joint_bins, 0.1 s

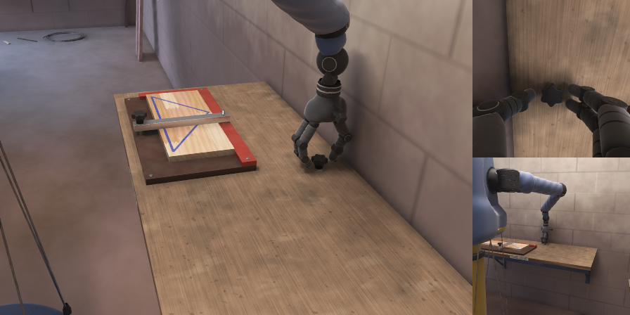R joints 90 29 -120 69 -62 11 -39, 917 -293 854, -1 1 -100, -99 15 1, 57, tips 0 -40 176, 15 39 178, -15 38 177. Torso joints 818. Base. Camera 203 -1236 1475, 39 79 -48, 90 -43 2

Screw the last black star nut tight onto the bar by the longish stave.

128 128 128 128 128 128 128 67 128 134 128 128 122 128 128 122 128 128 128 128 128
